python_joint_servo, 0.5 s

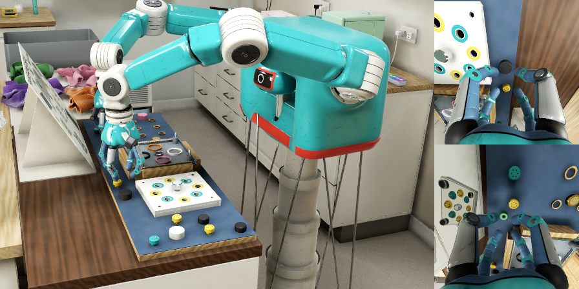R joints 94 40 -90 78 102 -78 -83, 529 -144 77, -1 -1 -100, -74 67 0, 32, tips 0 -26 122, 19 0 123, 0 19 123, -19 0 123. L joints 113 26 -127 62 -38 63 80, 567 125 86, -1 -1 -100, 71 71 -2, 41, tips 0 28 123, 27 0 123, 0 -27 123, -27 0 123. Torso joints 447. Base. Camera 847 1300 656, -37 -84 -39, -92 39 3
right.servo_j([1.648, 0.692, -1.571, 1.363, 1.788, -1.365, -1.444])
right.gripper.move(0.032)
right.move_thumb(0.000, -0.026, 0.122)
right.move_index(0.019, 0.000, 0.123)
right.move_middle(0.000, 0.019, 0.123)
right.move_ring(-0.019, 0.000, 0.123)
left.servo_j([1.970, 0.454, -2.220, 1.081, -0.669, 1.099, 1.394])
left.gripper.move(0.041)
left.move_thumb(0.000, 0.028, 0.123)
left.move_index(0.027, 0.000, 0.123)
left.move_middle(0.000, -0.027, 0.123)
left.move_ring(-0.027, 0.000, 0.123)
torso.move(0.447)
base.move(0.000, 0.000, 0.000)

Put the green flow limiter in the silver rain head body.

right.servo_j([1.641, 0.700, -1.560, 1.377, 1.782, -1.370, -1.526])
right.gripper.move(0.043)
right.move_thumb(0.000, -0.028, 0.123)
right.move_index(0.028, 0.000, 0.123)
right.move_middle(0.000, 0.028, 0.123)
right.move_ring(-0.028, 0.000, 0.123)
left.gripper.move(0.042)
left.move_index(0.028, 0.000, 0.123)
left.move_middle(0.000, -0.028, 0.123)
left.move_ring(-0.028, 0.000, 0.123)
